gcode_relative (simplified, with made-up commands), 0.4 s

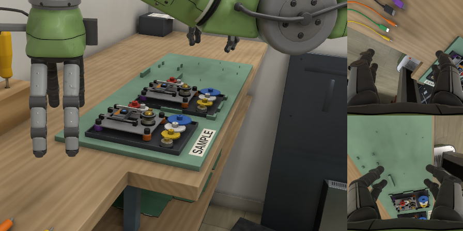R 430 -272 113, 0 1 -100, -99 13 0, 90, tips 18 -53 147, 18 53 147, -18 53 147, -18 -52 147. L 434 403 143, 0 0 -100, 51 -86 0, 126, tips 18 74 147, 18 -74 147, -18 -74 147, -18 74 147. Base. Camera 121 814 374, 32 -86 -40, -92 -38 6

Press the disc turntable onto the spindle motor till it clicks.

T1 G91 G1 X0.5 Y-11.2 Z0.1 A0.0 B0.0 C0.0 S90.1
T2 G91 G1 X0.1 Y-0.4 Z0.1
